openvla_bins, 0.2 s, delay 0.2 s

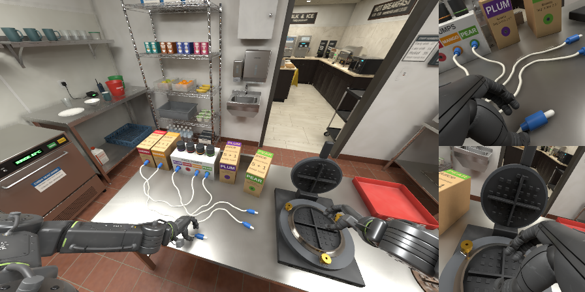R 353 242 475, -32 60 73, 56 -50 66, 32, tips 13 17 104, 19 62 106, 5 62 105, -8 34 55, -17 33 50. L -106 355 600, 39 78 49, -22 59 -78, 33, tips 13 -17 105, 20 -62 106, 5 -62 105, -8 -34 55, -18 -32 50. Base. Camera 683, 0 -80 -60

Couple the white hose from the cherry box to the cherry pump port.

128 128 128 128 128 128 102 128 128 128 128 128 128 128 128 128 128 128 128 128 128 128 130 132 130 128 128 128 103 128 128 128 128 128 128 128 128 128 128 128 128 128 128 128 128 128 128
